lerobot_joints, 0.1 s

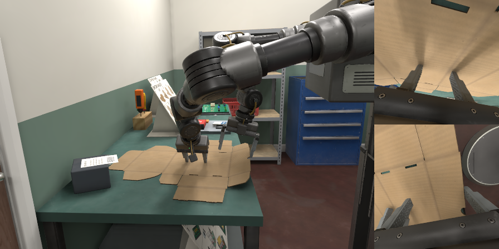R joints 90 -4 -120 117 -69 -25 119, 387 -35 41, 23 1 -97, -97 -3 -23, 110. L joints 77 21 -109 86 -33 5 65, 532 19 19, 1 -58 -81, 100 2 0, 60. Torso joints 810. Base. Camera 329 951 396, 24 -94 -24, -97 -23 -4
{"right_j1.pos": 90.0, "right_j2.pos": -4.2, "right_j3.pos": -120.1, "right_j4.pos": 117.3, "right_j5.pos": -69.1, "right_j6.pos": -25.0, "right_j7.pos": 118.6, "right_grip.pos": 100, "left_j1.pos": 77.1, "left_j2.pos": 20.7, "left_j3.pos": -109.4, "left_j4.pos": 85.8, "left_j5.pos": -33.1, "left_j6.pos": 4.9, "left_j7.pos": 64.5, "left_grip.pos": 54, "t1.pos": 809.5, "forward.pos": 0.0, "left.pos": 0.0, "turn_left.pos": 0.0}

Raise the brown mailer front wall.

{"right_j1.pos": 92.5, "right_j2.pos": -2.1, "right_j3.pos": -117.8, "right_j4.pos": 115.8, "right_j5.pos": -68.2, "right_j6.pos": -19.7, "right_j7.pos": 114.4, "right_grip.pos": 100, "left_j1.pos": 76.7, "left_j2.pos": 20.3, "left_j3.pos": -109.7, "left_j4.pos": 85.2, "left_j5.pos": -33.1, "left_j6.pos": 4.8, "left_j7.pos": 64.3, "left_grip.pos": 55, "t1.pos": 809.6, "forward.pos": 0.0, "left.pos": 0.0, "turn_left.pos": 0.0}
